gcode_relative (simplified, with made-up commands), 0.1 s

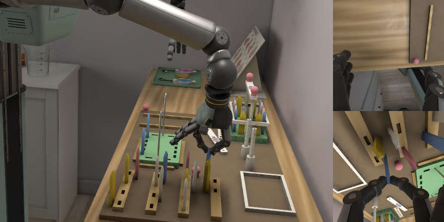R 665 -225 122, -8 26 -96, -99 7 10, 1, tips 0 -11 144, 23 97 134, 0 8 146, -23 97 134. L 407 426 228, 0 0 -100, 0 -100 0, 126, tips 0 76 145, 23 -74 147, 0 -74 147, -23 -74 147. Base. Camera 817 -1439 631, -21 92 -32, 97 24 7

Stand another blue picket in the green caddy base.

T1 G91 G1 X-0.4 Y3.2 Z8.9 A0.0 B0.0 C0.0 S0.0
T1 M100 (index) 0.0 -2.6 1.3
T1 M100 (ring) 0.0 -2.3 1.9
